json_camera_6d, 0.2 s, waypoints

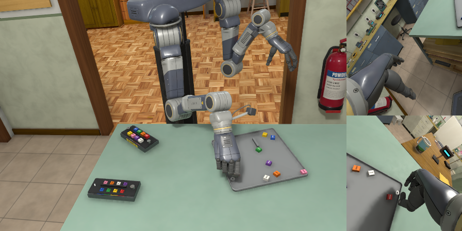R 196 185 986, 12 82 55, 8 55 -83, 10, tips 18 29 106, 17 65 108, 6 43 74, -10 40 66, -21 39 60. L 494 -230 1381, 12 82 56, -72 -31 62, 96, tips 15 12 123, 21 -106 124, 4 -106 125, -13 -107 122, -28 -104 102. Base. Camera 775, -12 -82 -55
{"right": {"position": [0.196, 0.185, 0.986], "rotation": [0.989, -0.149, 0.000, 0.083, 0.549, -0.832], "gripper": 0.010, "thumb": [0.018, 0.029, 0.106], "index": [0.017, 0.065, 0.108], "middle": [0.006, 0.043, 0.074], "ring": [-0.010, 0.040, 0.066], "little": [-0.021, 0.039, 0.060]}, "left": {"position": [0.494, -0.230, 1.381], "rotation": [-0.680, 0.478, -0.555, -0.722, -0.310, 0.618], "gripper": 0.096, "thumb": [0.015, 0.012, 0.123], "index": [0.021, -0.106, 0.124], "middle": [0.004, -0.106, 0.125], "ring": [-0.013, -0.107, 0.122], "little": [-0.028, -0.104, 0.102]}, "base": [0.000, 0.000, 0.000]}

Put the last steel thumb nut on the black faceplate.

{"right": {"position": [0.198, 0.202, 0.997], "rotation": [0.989, -0.149, 0.001, 0.083, 0.548, -0.832], "gripper": 0.009, "thumb": [0.017, 0.030, 0.106], "index": [0.017, 0.065, 0.108], "middle": [0.006, 0.043, 0.074], "ring": [-0.010, 0.040, 0.066], "little": [-0.021, 0.039, 0.060]}, "left": {"position": [0.494, -0.230, 1.381], "rotation": [-0.680, 0.479, -0.555, -0.722, -0.311, 0.618], "gripper": 0.096, "thumb": [0.015, 0.012, 0.123], "index": [0.021, -0.106, 0.124], "middle": [0.004, -0.106, 0.125], "ring": [-0.013, -0.107, 0.122], "little": [-0.028, -0.104, 0.102]}, "base": [0.000, 0.000, 0.000]}
